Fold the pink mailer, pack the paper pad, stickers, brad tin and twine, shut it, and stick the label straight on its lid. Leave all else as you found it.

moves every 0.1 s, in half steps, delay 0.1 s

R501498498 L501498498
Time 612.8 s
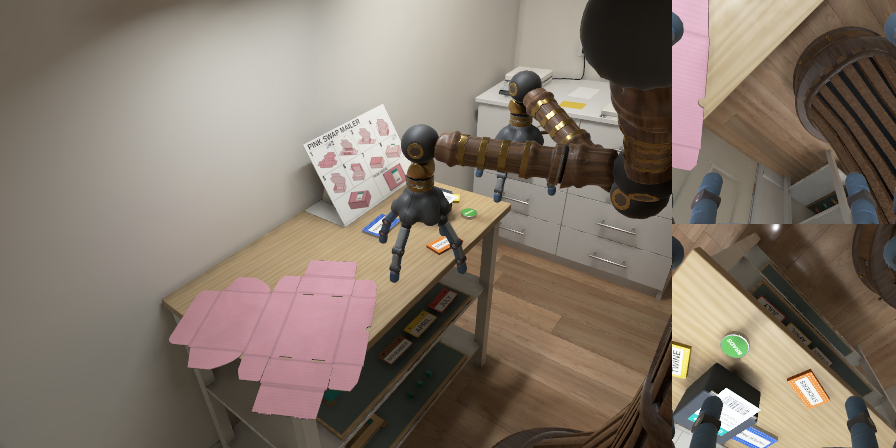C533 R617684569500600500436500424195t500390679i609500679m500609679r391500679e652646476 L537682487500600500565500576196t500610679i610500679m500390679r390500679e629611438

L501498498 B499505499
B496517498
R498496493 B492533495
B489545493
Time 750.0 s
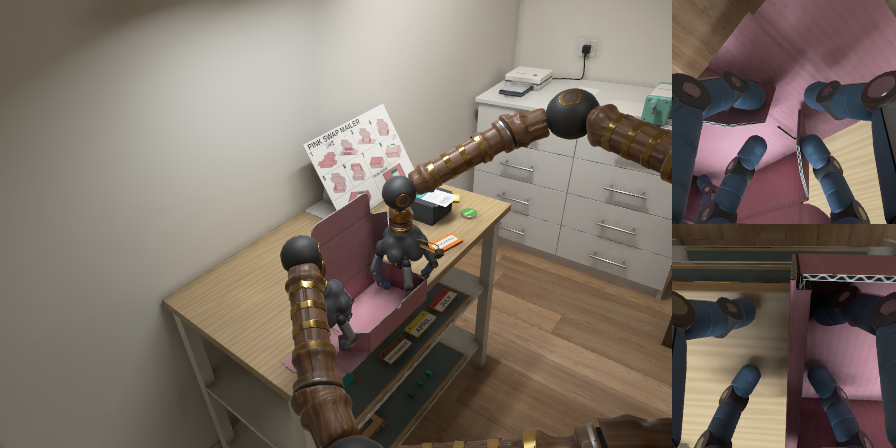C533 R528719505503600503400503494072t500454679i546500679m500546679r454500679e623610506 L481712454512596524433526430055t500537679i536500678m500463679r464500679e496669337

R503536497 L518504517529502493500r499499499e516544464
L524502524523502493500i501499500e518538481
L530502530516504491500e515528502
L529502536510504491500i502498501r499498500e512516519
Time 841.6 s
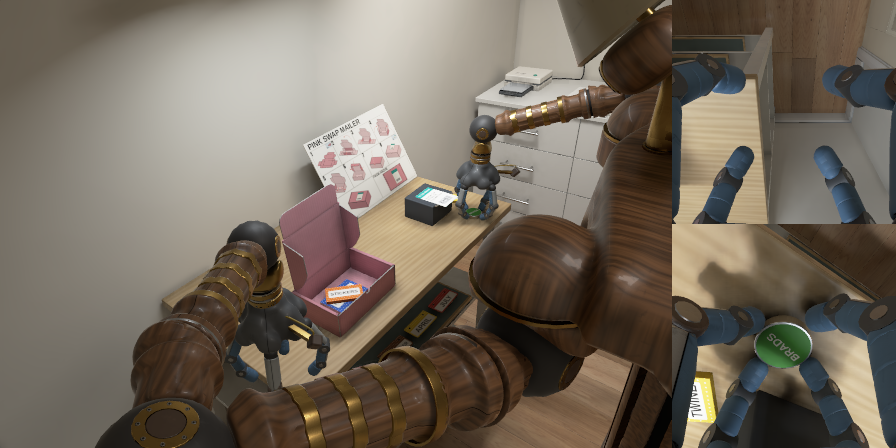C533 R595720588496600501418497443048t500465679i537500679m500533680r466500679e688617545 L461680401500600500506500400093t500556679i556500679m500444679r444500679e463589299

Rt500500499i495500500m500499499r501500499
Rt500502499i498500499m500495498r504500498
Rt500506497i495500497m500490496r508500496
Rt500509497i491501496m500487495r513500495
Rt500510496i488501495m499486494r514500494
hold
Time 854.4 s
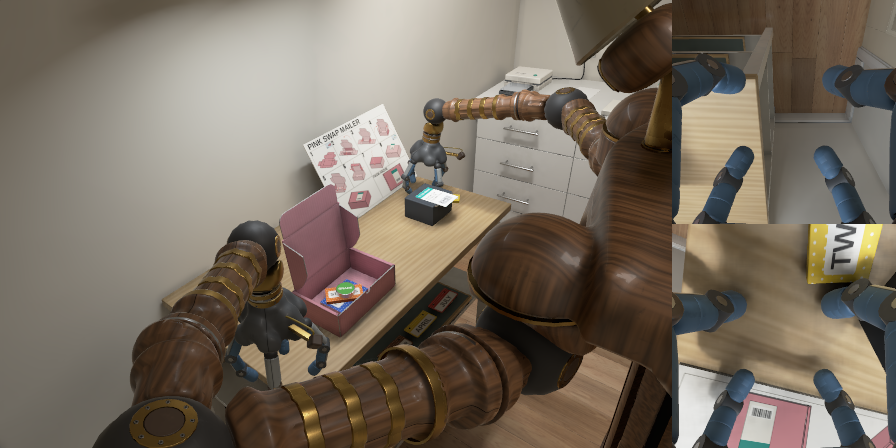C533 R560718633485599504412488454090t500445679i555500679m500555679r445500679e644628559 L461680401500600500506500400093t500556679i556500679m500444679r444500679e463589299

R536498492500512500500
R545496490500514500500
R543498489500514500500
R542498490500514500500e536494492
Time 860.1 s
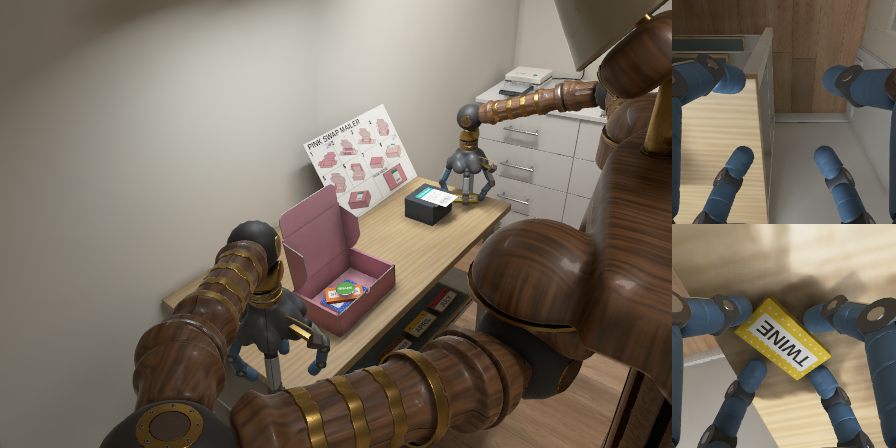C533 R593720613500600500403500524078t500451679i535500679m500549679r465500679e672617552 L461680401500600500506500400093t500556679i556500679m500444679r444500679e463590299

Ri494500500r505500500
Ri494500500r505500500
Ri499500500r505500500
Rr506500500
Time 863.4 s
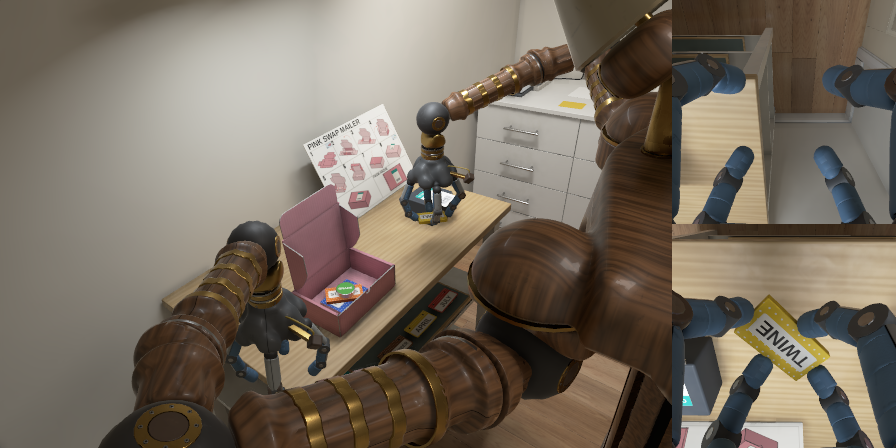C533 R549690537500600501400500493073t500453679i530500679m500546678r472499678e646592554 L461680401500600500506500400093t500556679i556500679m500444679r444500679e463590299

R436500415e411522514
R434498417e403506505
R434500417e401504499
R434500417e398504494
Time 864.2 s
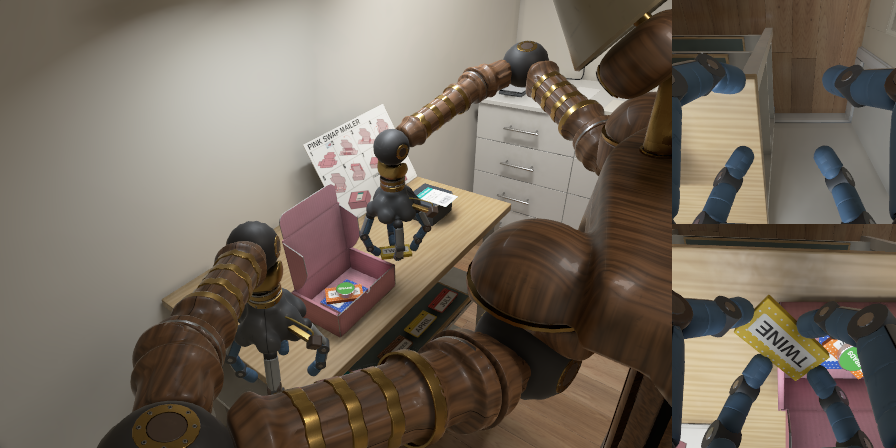C533 R519690500500600500400500491073t500453679i529500679m499546678r471499679e603595551 L461680401500600500506500400093t500556679i556500679m500444679r444500679e463589299

R412502463502500506500e410514473
R406508490504500507500e421518474
R407522510504500507500e433528479
R419540520504500507500e442538482
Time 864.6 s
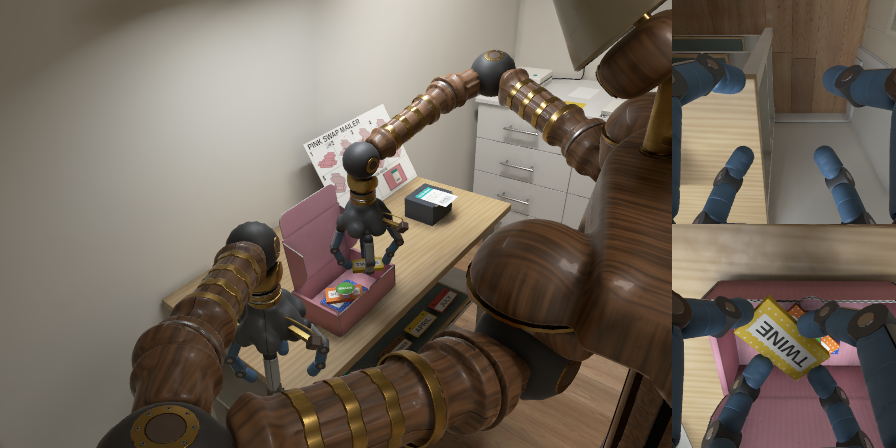C533 R499692494498600502400498491073t500453678i529500679m500546678r472500679e585598545 L460680401500600500506500400093t500556679i556500679m500444679r444500679e463589299

R451562520e460546490
R479574513499500501500e473552497
R495564510
R501542504499500499500
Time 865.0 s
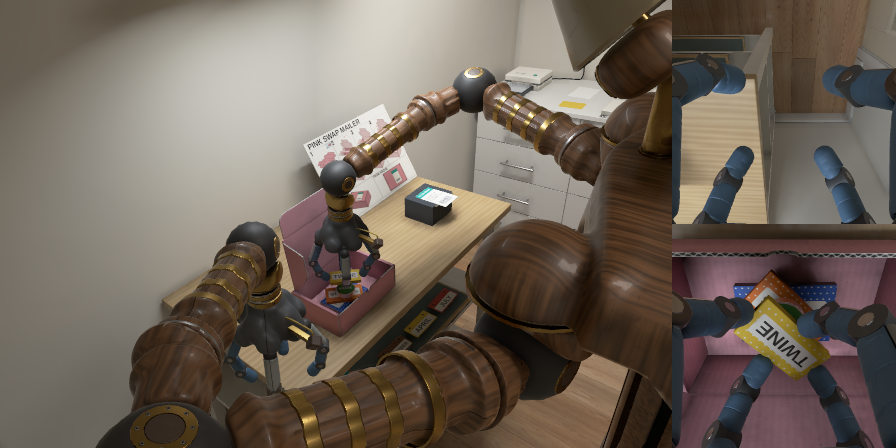C533 R489706497497600502400497491074t500453678i529500679m500546678r472500679e579608544 L460680401500600500506500400093t500556679i556500679m500444679r444500679e463589299

R503520503
hold
hold
hold
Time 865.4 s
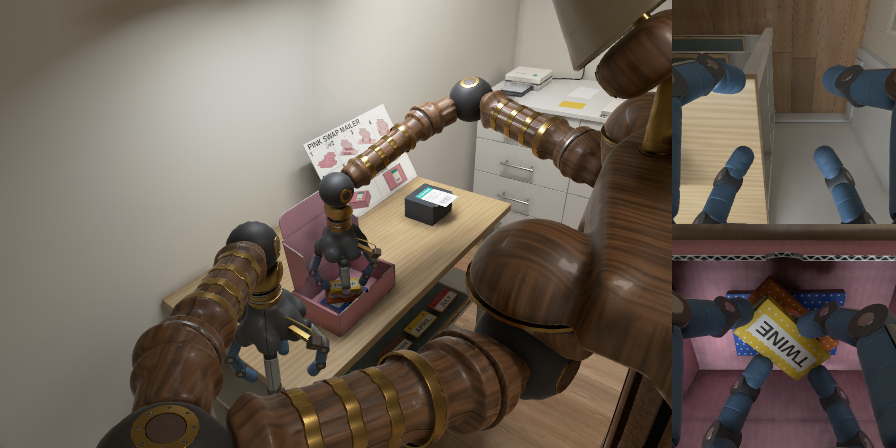C533 R488710497498600502400498491074t500453678i529500679m500546678r472500679e578610544 L461680401500600500506500400093t500556679i556500679m500444679r444500679e463589299

hold
hold
R504500502
hold
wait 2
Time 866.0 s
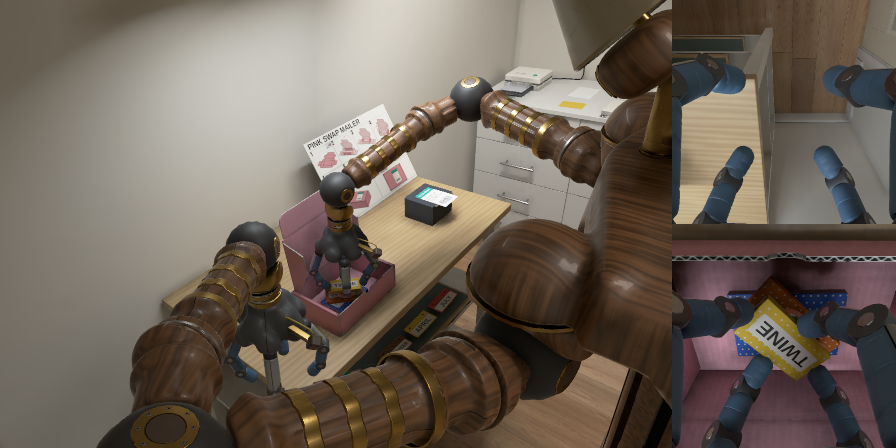C533 R489710498498600502400498491074t500453678i529500679m500547678r471500679e578610544 L461680401500600500506500400093t500556679i556500679m500444679r444500679e463589299

Rt500505499i492500497m500492498r506500498
Rt500501500i499500500m500499500r501500500
Rt500499500i501500500m500501500r499500500
Rt500499500i502500500m500502500r499500500
Rt500498499i502500499m500502499r498500499
Rt500497499i502500499m500502499r497500499
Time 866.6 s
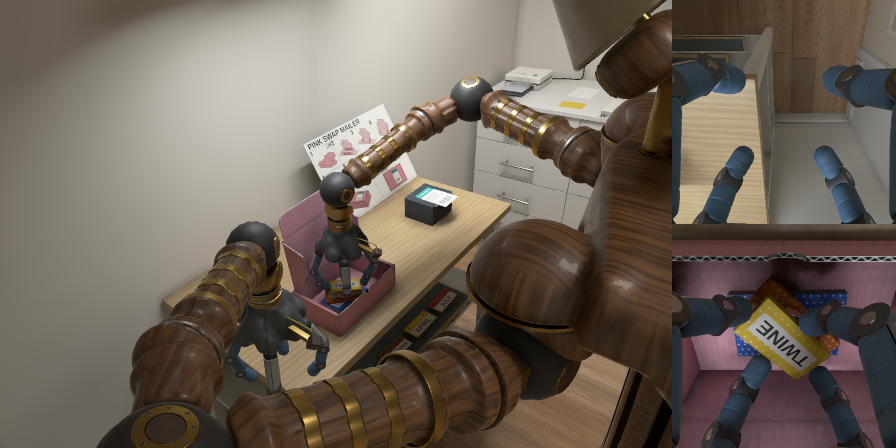C533 R489710498498600502400498491078t500451678i532500679m500549679r470500679e578610544 L461680401500600500506500400093t500556679i556500679m500444679r444500679e463589299

Rt500491500i512500500m500508500r487500500
Rt500493500i517500500m500506500r482500500
Rt500497501i518500500m500503501r482500501
Rt500501501m500499500
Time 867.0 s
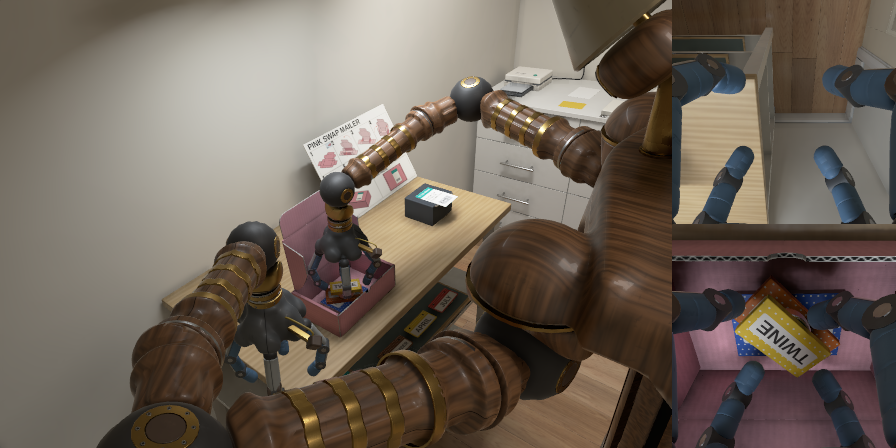C533 R489710498498600502400498491091t500443678i546500679m500555678r454500679e578610544 L461680401500600500506500400093t500556679i556500679m500444679r444500679e463589299

R506482498501500501500t500503500m500497500
R510450494504500504500t500504500
R519430491505500506500e520452501
R531426486e527448503
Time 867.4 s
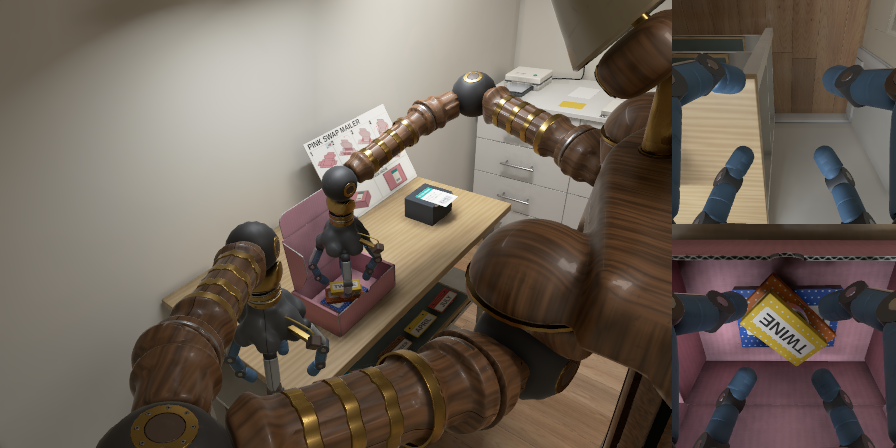C533 R490701497495600505400495491085t500447679i552500679m500552679r449500679e581604545 L460680401500600500506500400093t500556679i556500679m500444679r444500679e463589299

R547440480e528460505
R562460477e536472511
R574476475t500504500i495500500m500496500r505500499e540478512
R579482475e543480513
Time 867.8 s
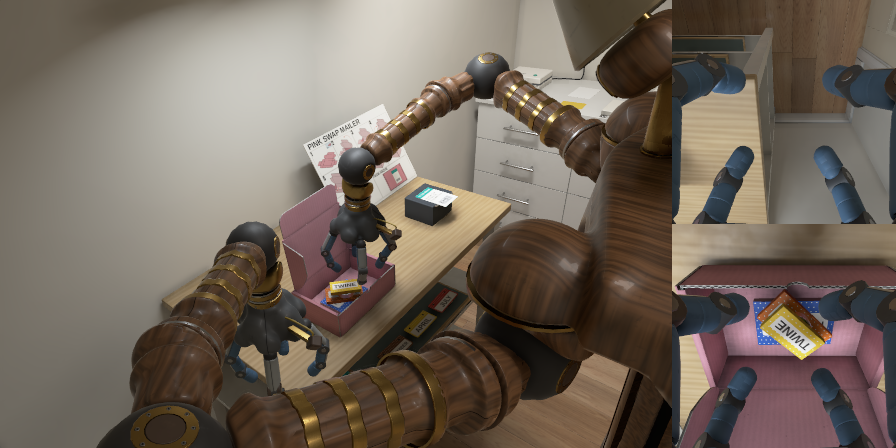C533 R503691492494600505401495491083t500449679i552500679m500551679r449500679e589595547 L461680401500600500506500400093t500556679i556500679m500444679r444500679e463589299

R562488480t500504500m500496500e532486509
R530492489t500501500i499500500m500499500r501500500e514494504
Rt500504499i495500499m500495499r506500499
Rt500501500i498500500m500499500r501500500
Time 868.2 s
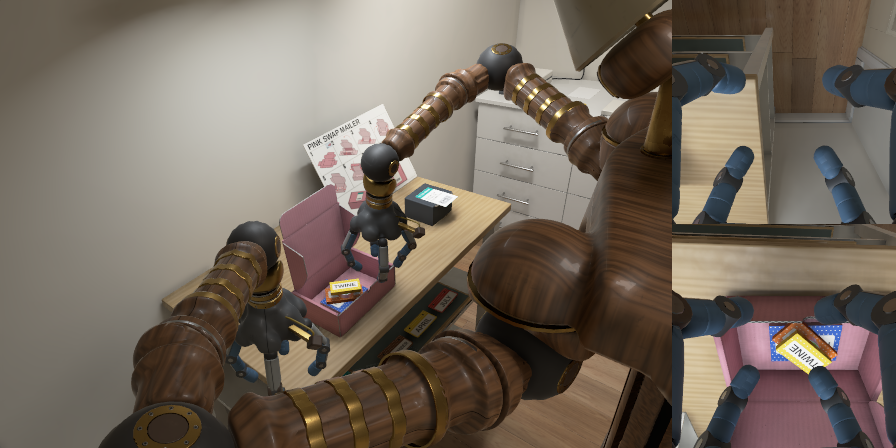C533 R511690489494600505401495491075t500453678i547500679m500548678r454500678e594593548 L461680401500600500506500400093t500556679i556500679m500444679r444500679e463590299

R501500501t500502499i496500499m500497499r503500499
Rt500505499i491500498m500492498r508500498
Rt500500501i499500500m500499500r501500500 B499500500
Rt500502500i496500499m500496499r504500499 B491499500
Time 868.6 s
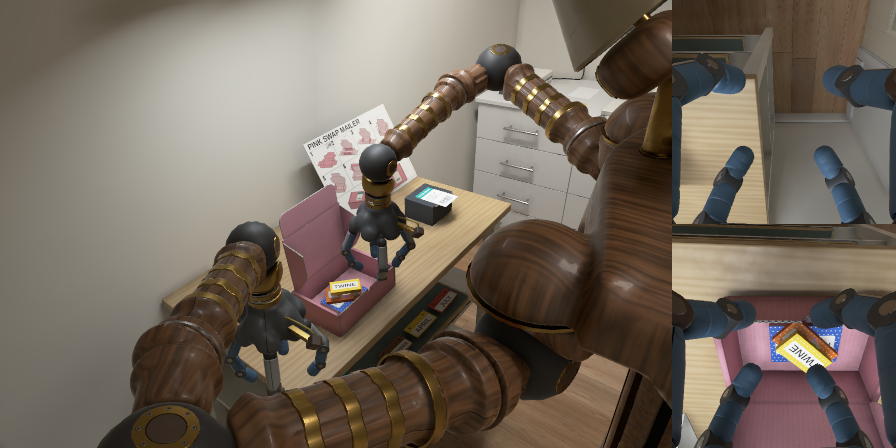C533 R511690489495600505401495491065t500457678i540500677m500542677r460500677e594593548 L461680401500600500506500400093t500556679i556500679m500444679r444500679e463590299

Rt500497501i506500502m500504502r494500502 B476499499
B460498499
B451497498
B449497498
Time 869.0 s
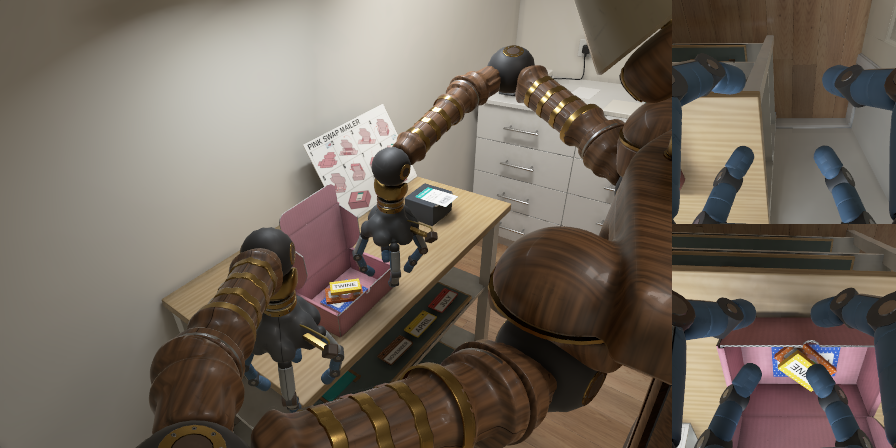C533 R523690480495600505400496491071t500454679i545500679m500545679r455500679e607593538 L472680392500600500505500400093t500556679i556500679m500444679r444500679e475589289

B454498499
B467498499
B484499499
hold
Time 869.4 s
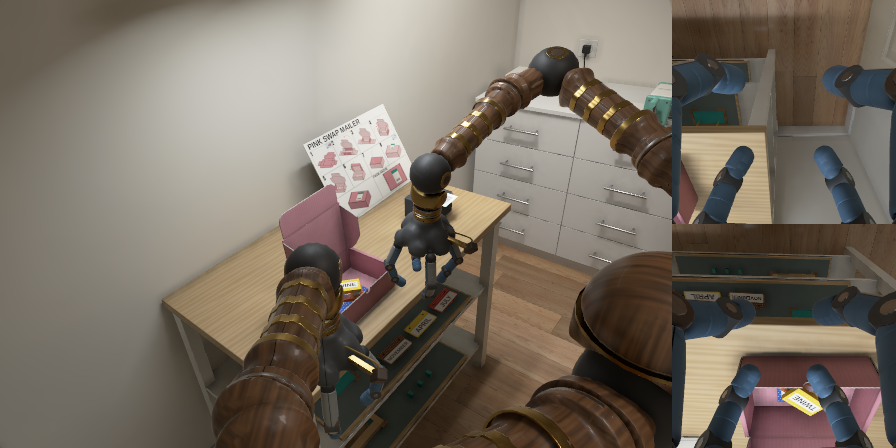C533 R536689470495600505400495492071t500454679i546500679m500545679r454500679e619593529 L485680383500600500505500400093t500556679i556500679m500444679r444500679e486590282

hold
hold
hold
hold
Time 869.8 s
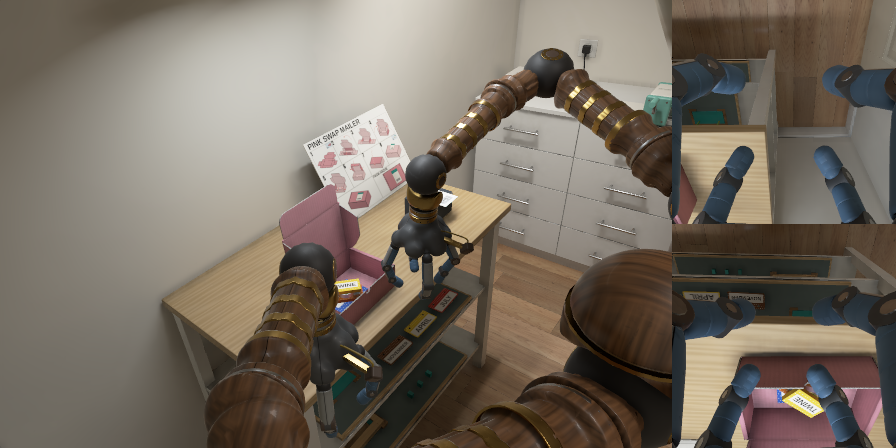C533 R534690472495600505400496492071t500454679i546500679m500545679r454500679e618593529 L483680384500600500505500400093t500556679i556500679m500444679r444500679e486590282

hold
hold
hold
hold
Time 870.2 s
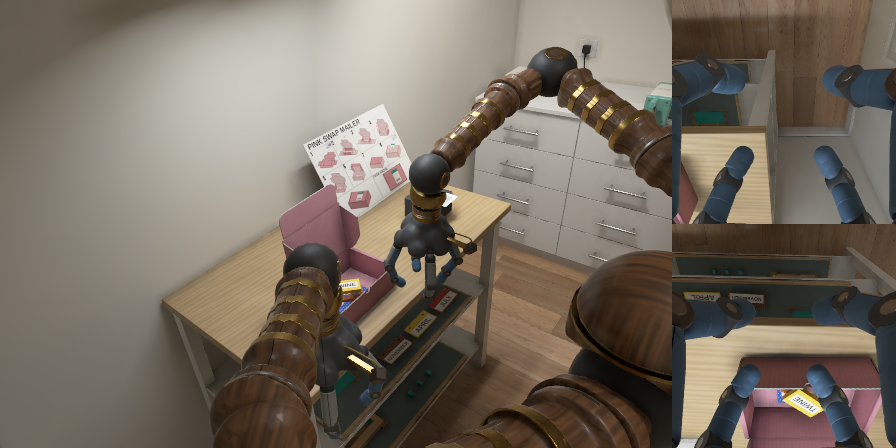C533 R535690471495600505400495492071t500454679i546500679m500545679r454500679e618593529 L484680384500600500505500400093t500556679i556500679m500444679r444500679e486590281

R483480508509500510500 L502510541510498499500t500498500i499500500m500502500r501500500
R461462516519500524500e496490496 L503520581521496500500t500494500i495500500m500506500r505500500
R452456521521500527500e493506498 L502526598526496499500
R453458523521500527500 L502526601527496500500t500494500i495500500m500506500r505500500
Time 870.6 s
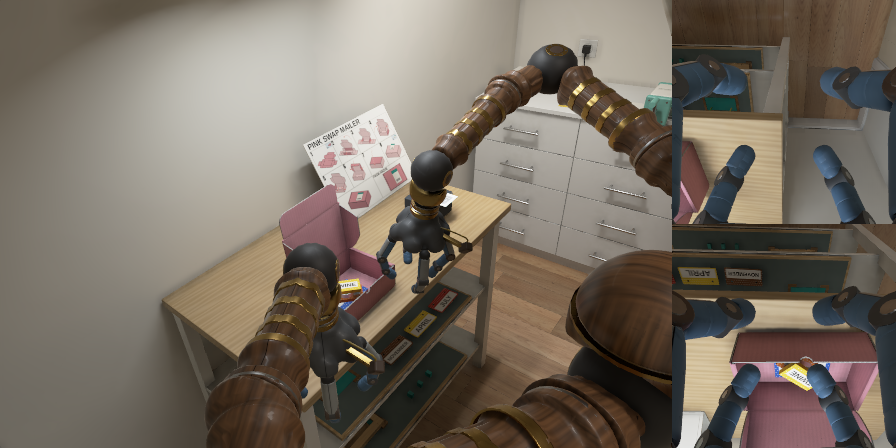C533 R527683475482597515402484491071t500454679i546500679m500545679r454500679e618592529 L484684398501599512507512401084t500551679i552500679m500448679r448500679e480597287

R452458521523500528500e489492494 L502526601527494500500t500495500i495500500m500506500r505500500e466554543
R451456520524500527500e486514499 L502526598527494500500i495500500r504500500e468552545
R452456521524500527500e485514498 L503526599527494500500t500498499i497500499m500504499e468558545
R452458524523500528500e485496492 L502526601527496500500t500493498i491500498m500510497r509500498e471564545
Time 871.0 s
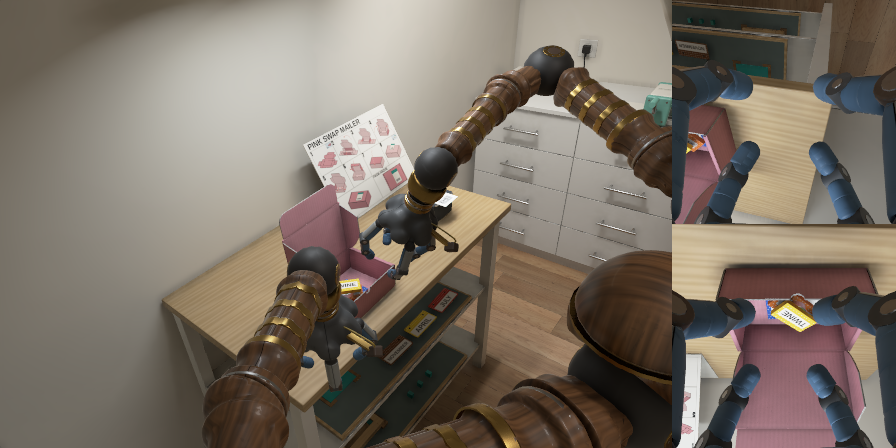C533 R515674480464588531407467486071t500454679i546500679m500545679r454500679e615592528 L483690421501595530511530405074t500546679i547500679m500454679r452500679e473608297

R449458524523500528500e485484489 L502526601527496500500t500499500i499500500m500501500r502500500e473566548
R446458527523500528500e484494491 L502528601527494500500t500501501m500498501e477570550
R443458535524500527500e484528503 L502532601526494499500r497500501e479572554
R440458543523500525500e484536506 L502538595521496500500e481570557
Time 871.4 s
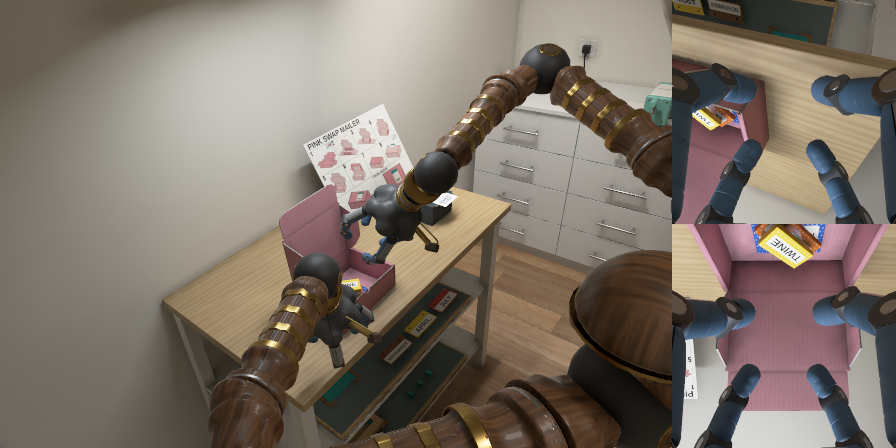C533 R502664487448573545415452479071t500454679i546500679m500546679r454500679e612592526 L483696443501588547515546413071t500545679i546500679m500455679r455500678e468622308

R436462552520500525500e487520501 L503546575514498501500e487562555
R435462556519500524500e489508497 L504552553e493550546
R436462557519500521500e490506498 L504546526
R440464553517500519500e487510498 L504534507
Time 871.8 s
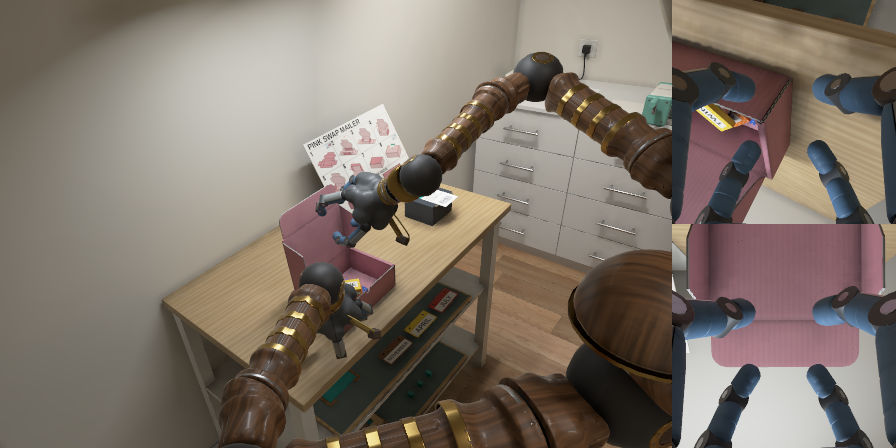C533 R486656499437556554424442472071t500454679i546500679m500546679r454500679e610594526 L483707456500585552516551416072t500546679i546500679m500454679r454500679e466632317

R466478534512500513500e492508500 L501518499
R491492514 Lm500501500
hold
L501508501m499503500
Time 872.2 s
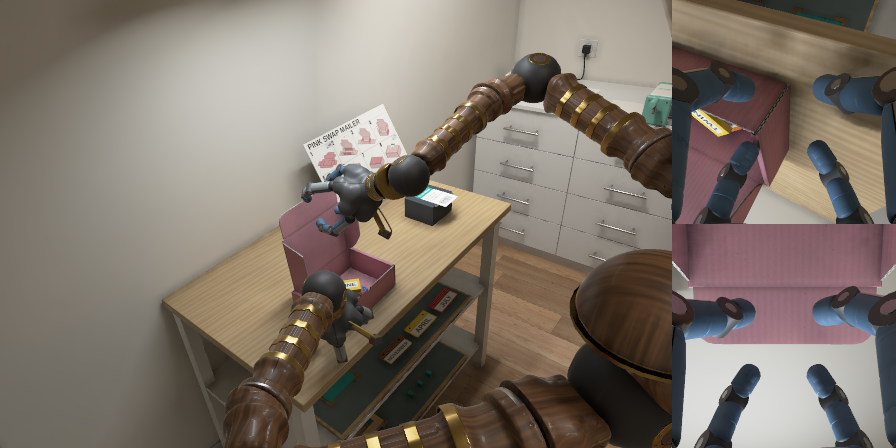C533 R482652503434550556427439469071t500454679i546500679m500546679r454500679e609595526 L483708456500584554516553417075t500546679i546500679m501452679r454500679e466634316

R503500500 Lm499504500
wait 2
R503500500 Lm499504501
hold
Lm499505501
hold
Lm498505500
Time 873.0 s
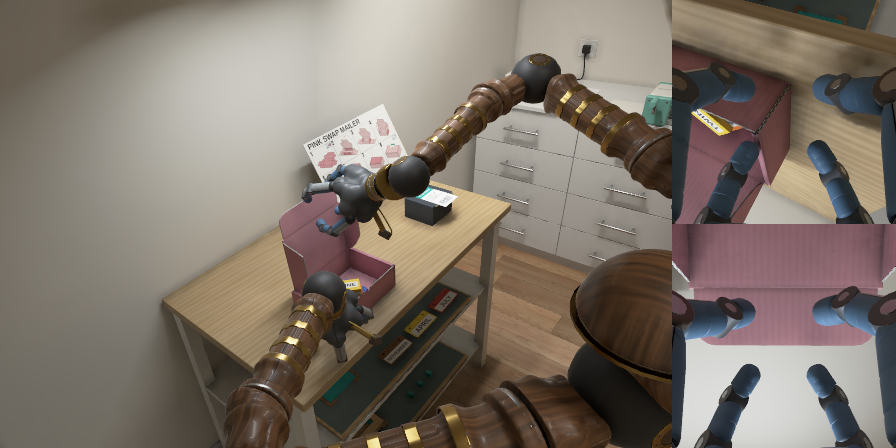C533 R482653503434550556427439469071t500454679i546500679m500546679r454500679e609595526 L483708456500584554515554417074t500546679i546500679m501453679r454500679e466634316

R493502507 L503510500
R476504521 L503514500
R464508532
R463508536e492512500 L501514499m499505500
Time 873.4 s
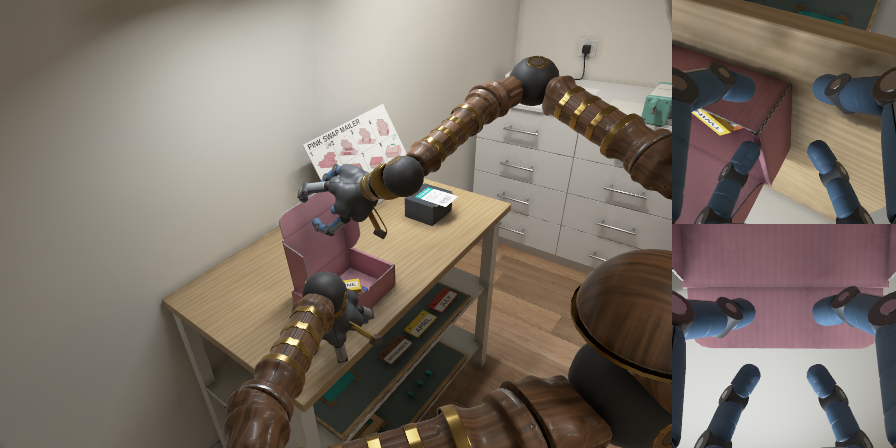C533 R477654507434550557427439469071t500454679i546500679m500546679r454500679e607597525 L483708456499584555515554417074t500546679i546500679m500453679r454500679e466635316

R467512532500498500500 Lm499506500
R473518527
R483520518
Lm498507499
